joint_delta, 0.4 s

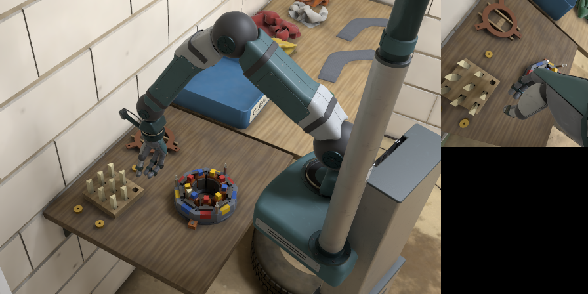R joints -20 47 101 34 109, 535 198 141, -3 60 -80, 0 -80 -60, 25, tips 15 27 124, 24 67 126, 6 67 125. Torso joints 789. Base. Camera -300 812 1214, 48 -55 -68, -72 -70 5

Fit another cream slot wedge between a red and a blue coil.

R477608348528456500t500501500i500501500m500500500 B500500500
